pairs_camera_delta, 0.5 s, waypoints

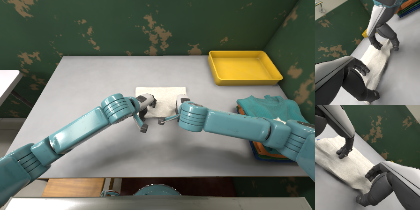R 94 31 599, 1 47 88, 10 -88 47, 54, tips 15 12 125, 21 81 125, 4 81 126. L -40 29 597, 5 48 87, -48 78 -40, 59, tips 15 -10 125, 21 -84 125, 4 -84 125. Base. Head 0 56. Camera 533, 0 -56 -83

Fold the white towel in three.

R: position x=+0 y=+3 z=+4 rotation rx=+0.0 ry=+0.0 rz=-0.3 grip=+1 thumb thumb_x=+0 thumb_y=+1 thumb_z=+0 index index_x=+0 index_y=-1 index_z=+0 middle middle_x=+0 middle_y=+0 middle_z=+0 | L: position x=+1 y=+2 z=+4 rotation rx=-0.1 ry=-0.7 rz=-0.2 grip=+1 thumb thumb_x=+1 thumb_y=-1 thumb_z=+0 index index_x=+0 index_y=+0 index_z=+0 middle middle_x=+0 middle_y=+0 middle_z=+0 | base forward=+0 left=+0 turn_left=+0.0 | head pan=+0.0 tilt=-0.1
